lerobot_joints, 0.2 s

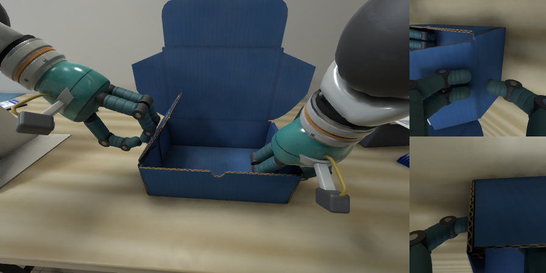R joints 78 54 -88 126 48 -77 11, 398 -137 817, 34 -2 -94, 6 100 0, 5, tips 0 -11 128, 12 11 131, -12 11 130. L joints 78 71 -85 114 106 -32 -52, 423 102 882, 9 -64 -76, 16 76 -63, 17, tips 0 18 130, 12 -16 130, -12 -16 131. Torso joints 475. Base. Head 0 34. Camera 196 0 1045, 82 0 -57, 0 -100 0
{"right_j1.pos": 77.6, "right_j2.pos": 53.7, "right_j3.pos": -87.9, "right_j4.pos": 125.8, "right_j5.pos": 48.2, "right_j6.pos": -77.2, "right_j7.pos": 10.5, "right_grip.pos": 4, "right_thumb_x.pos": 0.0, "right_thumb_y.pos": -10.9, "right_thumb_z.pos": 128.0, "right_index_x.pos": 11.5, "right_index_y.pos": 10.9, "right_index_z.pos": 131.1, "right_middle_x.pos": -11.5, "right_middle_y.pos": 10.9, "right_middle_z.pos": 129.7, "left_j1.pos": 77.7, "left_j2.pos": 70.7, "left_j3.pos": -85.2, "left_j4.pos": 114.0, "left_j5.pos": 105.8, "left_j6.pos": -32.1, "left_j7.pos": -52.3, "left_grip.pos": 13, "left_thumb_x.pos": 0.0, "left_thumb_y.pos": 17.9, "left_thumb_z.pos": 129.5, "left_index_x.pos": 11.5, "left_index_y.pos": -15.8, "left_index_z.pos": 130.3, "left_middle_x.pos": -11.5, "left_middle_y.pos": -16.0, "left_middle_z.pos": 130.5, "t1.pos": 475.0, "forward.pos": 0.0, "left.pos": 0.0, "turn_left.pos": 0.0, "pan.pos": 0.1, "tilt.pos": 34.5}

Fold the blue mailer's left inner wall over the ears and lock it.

{"right_j1.pos": 77.6, "right_j2.pos": 53.7, "right_j3.pos": -87.9, "right_j4.pos": 125.8, "right_j5.pos": 48.2, "right_j6.pos": -77.3, "right_j7.pos": 10.6, "right_grip.pos": 0, "right_thumb_x.pos": 0.0, "right_thumb_y.pos": -3.5, "right_thumb_z.pos": 123.2, "right_index_x.pos": 11.5, "right_index_y.pos": 5.3, "right_index_z.pos": 128.2, "right_middle_x.pos": -11.5, "right_middle_y.pos": 6.5, "right_middle_z.pos": 127.6, "left_j1.pos": 77.7, "left_j2.pos": 70.6, "left_j3.pos": -85.4, "left_j4.pos": 114.1, "left_j5.pos": 105.5, "left_j6.pos": -32.0, "left_j7.pos": -51.9, "left_grip.pos": 14, "left_thumb_x.pos": 0.0, "left_thumb_y.pos": 17.8, "left_thumb_z.pos": 129.5, "left_index_x.pos": 11.5, "left_index_y.pos": -17.3, "left_index_z.pos": 131.0, "left_middle_x.pos": -11.5, "left_middle_y.pos": -16.2, "left_middle_z.pos": 130.6, "t1.pos": 475.0, "forward.pos": -0.1, "left.pos": 0.1, "turn_left.pos": 0.0, "pan.pos": 0.2, "tilt.pos": 34.4}
